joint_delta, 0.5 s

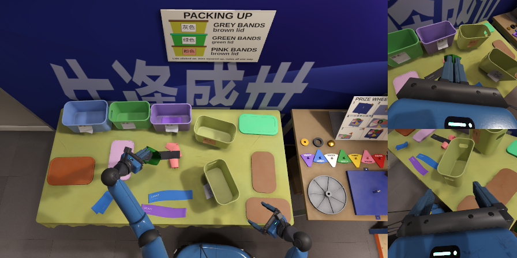R joints 12 -14 138 46 -95 130, 407 -119 995, 45 64 -62, 82 -58 0, 94. L joints 38 30 95 50 -96 130, 627 425 1076, 70 -43 -57, -52 -85 0, 6. Torso joints 682. Base. Camera 288 166 2247, 38 4 -93, 10 -100 0

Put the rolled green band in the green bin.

R500500499499500500500 L471567484491471546498
